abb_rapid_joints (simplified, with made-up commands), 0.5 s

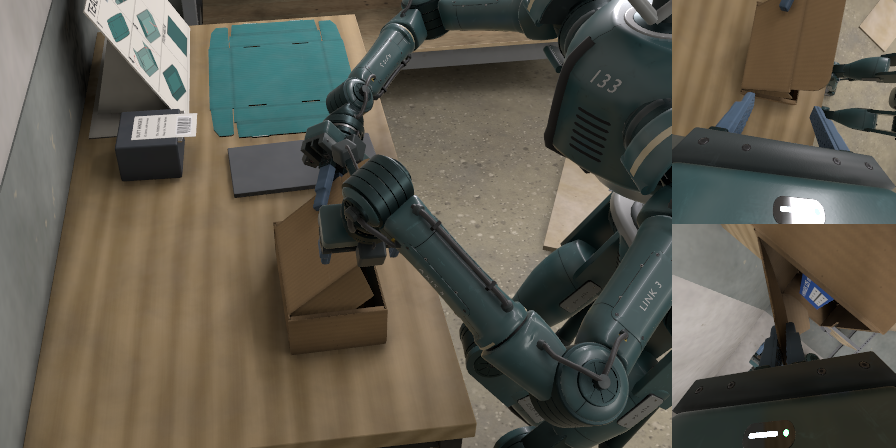R joints 62 49 -78 107 -64 19 -103, 486 -22 129, 31 91 -29, -63 -4 -78, 8. L joints 62 43 -36 101 95 -102 143, 462 173 206, 2 -51 -86, -100 -2 -1, 78. Torso joints 338. Base. Camera 586 1024 970, -8 -76 -64, -99 12 -2
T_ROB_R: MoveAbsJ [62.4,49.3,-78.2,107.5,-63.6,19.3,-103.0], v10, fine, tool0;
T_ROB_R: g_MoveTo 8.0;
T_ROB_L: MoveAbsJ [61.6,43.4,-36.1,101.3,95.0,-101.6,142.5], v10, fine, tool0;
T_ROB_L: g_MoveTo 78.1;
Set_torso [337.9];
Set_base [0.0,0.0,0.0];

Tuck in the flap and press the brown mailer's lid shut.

T_ROB_R: MoveAbsJ [62.3,49.1,-78.5,107.1,-63.6,19.2,-103.0], v10, fine, tool0;
T_ROB_R: g_MoveTo 4.0;
T_ROB_L: MoveAbsJ [85.7,29.2,-64.9,92.7,92.9,-102.6,155.6], v300, fine, tool0;
T_ROB_L: g_MoveTo 82.1;
Set_torso [338.8];
